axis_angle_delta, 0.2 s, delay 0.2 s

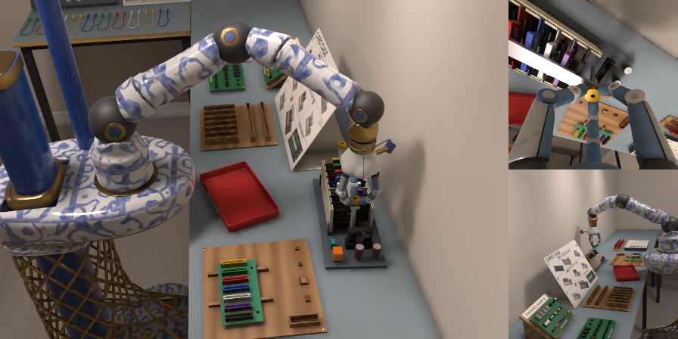R 620 -137 145, 0 -1 -100, -7 -100 1, 19, tips 0 -18 145, 15 8 145, -16 9 146. Base. Camera 320 -1063 1003, 5 78 -63, 100 -9 -3

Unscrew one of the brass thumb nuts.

position: 0.0 0.0 0.1; rotation: 0.01 0.00 1.00 49.7; gripper: 0.5; thumb: 0.0 1.0 -0.5; index: -1.3 -0.7 -0.7; middle: 1.4 -0.8 -0.8
base: 0.0 0.0 0.0
